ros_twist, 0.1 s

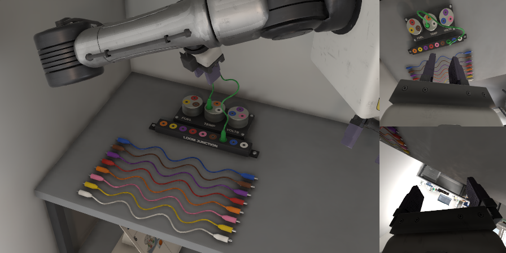R 126 -67 983, -36 61 -71, -31 -79 -52, 94. L 397 225 1078, 14 -29 -95, -89 -45 0, 31. Base. Camera -582 568 1827, 71 -22 -66, -29 -96 0

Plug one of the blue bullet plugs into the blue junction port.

right_twist: {linear: {x: 0.000, y: 0.000, z: 0.000}, angular: {x: 0.00, y: 0.00, z: 0.00}}
right_gripper: {position: 0.094}
left_twist: {linear: {x: -0.119, y: -0.051, z: -0.023}, angular: {x: 0.39, y: 0.31, z: 0.90}}
left_gripper: {position: 0.031}
cmd_vel: {linear: {x: 0.000, y: 0.000}, angular: {z: 0.00}}
